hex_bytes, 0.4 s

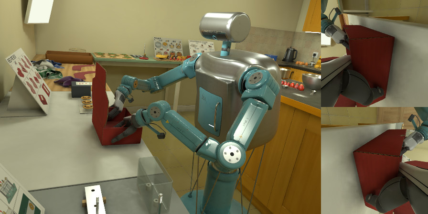R -225 426 1063, -73 64 -24, 36 7 -93, 3, tips 17 39 122, 20 57 123, 4 58 123. L -140 426 848, -69 64 -32, 36 -7 -93, 3, tips 17 -38 123, 22 -56 124, 4 -56 123. Base. Camera 458, 3 31 95, 100 -10 0

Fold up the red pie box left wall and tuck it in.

7F27CC81A80780B805FFF8008008008008008008008008007E47C381D8097FD802FFF800800800800800800800800800800800800
